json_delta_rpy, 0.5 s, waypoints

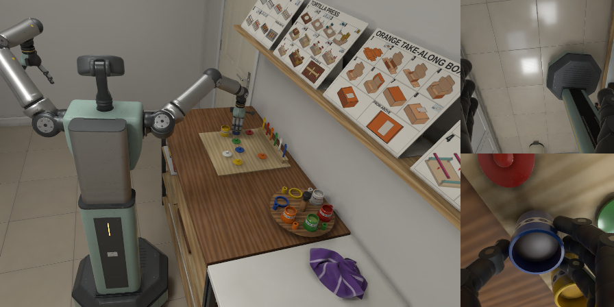R 499 -692 57, -2 1 -100, -97 25 2, 52, tips 0 -36 145, 23 25 147, 0 34 147, -23 23 147. L 490 413 319, 0 0 -100, 0 -100 0, 126, tips 0 76 145, 23 -74 147, 0 -74 147, -23 -74 147. Base. Camera -1219 -258 1104, 79 -19 -58, -15 -98 12

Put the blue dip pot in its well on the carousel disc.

{"right": {"position": {"x": -2.8, "y": -0.6, "z": 9.2}, "rotation": {"roll": 0.4, "pitch": -0.2, "yaw": 0.0}, "grip": 0.27, "thumb": {"thumb_x": 0.0, "thumb_y": 17.8, "thumb_z": -4.2}, "index": {"index_x": 0.0, "index_y": -10.7, "index_z": -2.7}, "middle": {"middle_x": 0.0, "middle_y": -9.4, "middle_z": -2.2}, "ring": {"ring_x": 0.0, "ring_y": -8.0, "ring_z": -3.0}}, "left": {"position": {"x": -0.1, "y": -0.5, "z": 0.1}, "rotation": {"roll": -0.1, "pitch": 0.0, "yaw": 0.0}}, "base": {"forward": 0.3, "left": 0.1, "turn_left": 0.0}}
